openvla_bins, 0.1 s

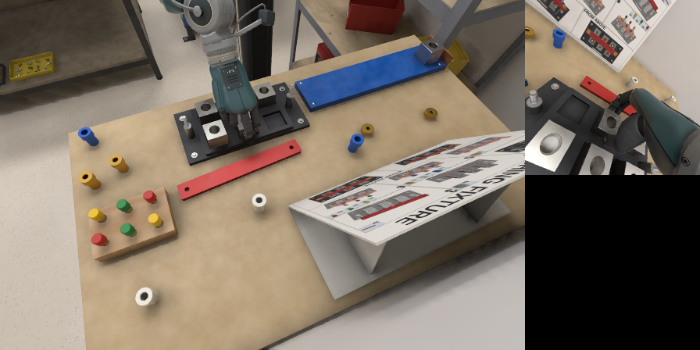R -39 -121 611, 1 44 90, 37 83 -41, 38, tips 15 20 124, 24 74 125, 7 74 125, -10 43 56, -22 42 51. Base. Camera 1386, 0 -46 -89

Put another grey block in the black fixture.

128 128 128 128 128 128 103 128 125 128 128 130 128 128 130 128 128 128 128 128 128 128 128 128 128
